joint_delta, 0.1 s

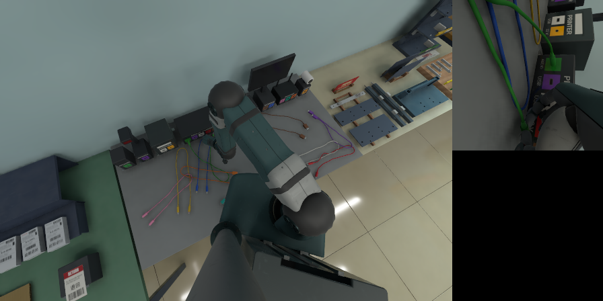R joints -51 72 115 -63 -58, 392 373 11, 69 4 -72, -5 100 1, 0, tips 17 35 106, 20 56 108, 6 44 64. Torso joints 778. Base. Head 15 69. Camera -6 188 903, 35 9 -93, 25 -97 0

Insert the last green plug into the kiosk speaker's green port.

R479456537511494499t502510495i501490494m500501498 B500500500 E499500
